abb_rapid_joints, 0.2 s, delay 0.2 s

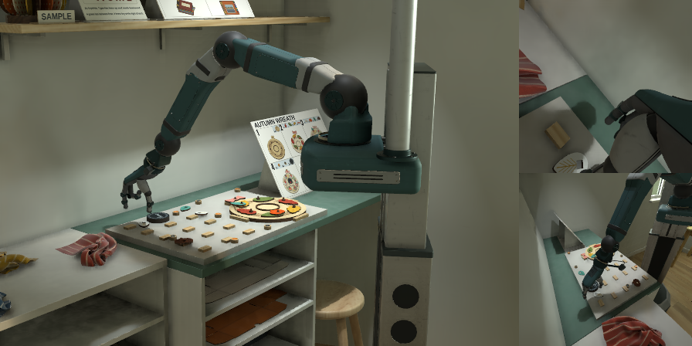R joints 25 66 80 -4 -3, 669 -275 71, -1 -4 -100, 92 -39 1, 50, tips 15 3 123, 15 92 126, 6 44 75. Torso joints 767. Base. Camera 65 1711 676, 11 -96 -24, -99 -12 0
MoveAbsJ [25.4,66.2,80.0,-3.7,-3.5], vmax, fine, tool0;
g_MoveTo 50.1;
Set_thumb [15.0,2.7,123.1];
Set_index [15.1,91.8,125.6];
Set_middle [6.1,43.9,74.6];
Set_torso [767.2];
Set_base [0.0,0.0,0.0];

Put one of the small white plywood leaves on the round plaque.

MoveAbsJ [24.4,65.5,86.4,-14.1,-30.7], vmax, fine, tool0;
g_MoveTo 26.2;
Set_thumb [16.1,18.1,106.9];
Set_index [16.1,76.8,108.0];
Set_middle [6.1,43.9,74.5];
